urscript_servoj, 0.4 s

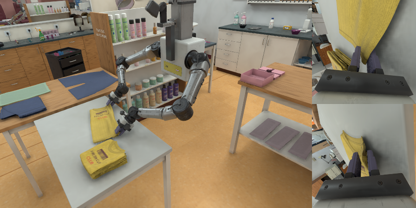R joints 55 53 -90 113 9 -72 6, 525 -283 31, 72 -20 -67, -64 18 -74, 19. L joints 61 29 -89 91 18 -51 -20, 626 87 29, 72 -19 -67, -65 18 -74, 19. Torso joints 319. Base. Camera 989 1085 831, -48 -71 -51, -81 58 -5
servoj([0.9663, 0.9270, -1.5724, 1.9770, 0.1510, -1.2576, 0.1101]) # right
rq_move(204) # right
servoj([1.0644, 0.5129, -1.5613, 1.5804, 0.3215, -0.8933, -0.3513]) # left
rq_move(204) # left
set_torso([0.319])
set_base([0.000, 0.000, 0.0000])

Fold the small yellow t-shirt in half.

servoj([0.9403, 0.9386, -1.5766, 2.0422, 0.1195, -1.3087, 0.1344]) # right
servoj([1.0452, 0.5574, -1.5591, 1.6718, 0.2899, -0.9360, -0.3244]) # left
